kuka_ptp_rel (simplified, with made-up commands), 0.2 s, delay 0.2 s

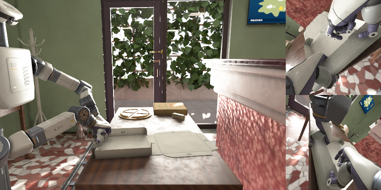R joints 33 29 -54 106 42 -55 3, 503 -4 881, 11 13 -98, 58 79 17, 25, tips 15 20 105, 16 77 108, 6 44 74, -10 40 66, -21 39 60. L joints 51 39 -81 112 32 -79 75, 462 108 839, -19 -1 -98, -98 0 19, 8, tips 17 -28 123, 21 -55 124, 5 -46 122, -12 -51 121, -27 -53 109. Torso joints 751. Base. Camera 718 -921 1282, -1 98 -18, 100 1 -1

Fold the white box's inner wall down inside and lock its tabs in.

R: PTP_REL {A1 -0.40, A2 0.30, A3 0.09, A4 1.16, A5 -0.68, A6 -0.29, A7 0.60}
R: GRIP(33.9)
R: SET_thumb({thumb_x 0.7, thumb_y -1.5, thumb_z -0.2})
L: PTP_REL {A1 -0.19, A2 0.27, A3 -0.09, A4 1.05, A5 -0.57, A6 -0.51, A7 0.59}
L: GRIP(0.0)
L: SET_thumb({thumb_x 4.0, thumb_y -2.6, thumb_z -1.0})
L: SET_index({index_x -0.4, index_y 3.3, index_z -1.7})
L: SET_little({little_x -1.2, little_y -2.9, little_z 0.6})
